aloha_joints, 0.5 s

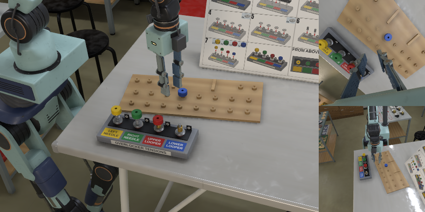R joints -6 20 -6 102 3 58 17, 501 8 109, 0 0 -100, 31 95 0, 35. Torso joints 397. Base. Camera 1003 -885 870, -40 66 -63, 88 46 -8
[-0.109, 0.356, -0.111, 1.781, 0.044, 1.008, 0.292, 0.26, 0.397, 0.000, 0.000, 0.000]

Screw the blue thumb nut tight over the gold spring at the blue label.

[-0.032, 0.370, 0.094, 1.797, -0.039, 0.980, -0.557, 0.26, 0.397, 0.000, 0.000, 0.000]
